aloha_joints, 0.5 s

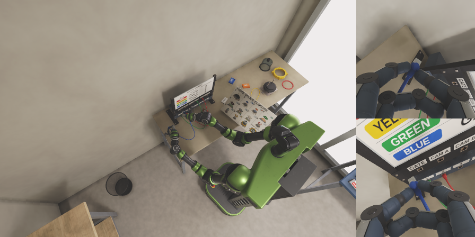R joints -24 23 101 11 -53 127, 716 22 1089, 73 -6 -68, -37 -87 -32, 0, tips 0 -11 146, 12 12 147, -12 -22 98. L joints 10 13 94 -101 53 -99, 728 187 1022, 79 -29 -54, 22 -69 69, 0, tips 0 6 144, 12 -16 146, -12 22 97. Torso joints 648. Base. Camera 141 541 2552, 36 -27 -89, -68 -73 -5
[0.172, 0.228, 1.636, -1.762, 0.922, -1.723, 0.00, 0.000, 0.006, 0.144, 0.012, -0.016, 0.146, -0.012, 0.022, 0.097, -0.414, 0.395, 1.769, 0.184, -0.920, 2.214, 0.00, 0.000, -0.011, 0.146, 0.012, 0.012, 0.147, -0.012, -0.022, 0.098, 0.648, 0.000, 0.000, 0.000]

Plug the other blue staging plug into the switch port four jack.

[0.201, 0.370, 1.568, -1.968, 1.255, -1.775, 0.00, 0.000, -0.009, 0.136, 0.012, 0.006, 0.137, -0.012, 0.022, 0.097, -0.364, 0.407, 1.622, 0.320, -0.871, 2.141, 0.00, 0.000, -0.001, 0.142, 0.012, -0.005, 0.140, -0.012, -0.022, 0.097, 0.648, 0.000, 0.000, 0.000]
